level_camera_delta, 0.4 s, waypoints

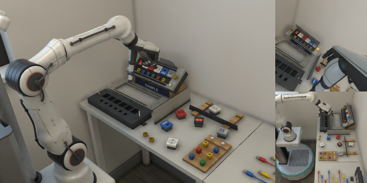R -21 634 1219, 0 100 0, 71 0 70, 98, tips 21 -15 175, 21 147 177, 8 62 106, -14 57 95, -30 55 85. Base. Camera 929, -4 52 85, 100 8 0

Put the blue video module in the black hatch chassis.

R516497489500500500469t500519502i500474502m500500500r500500500l501500500
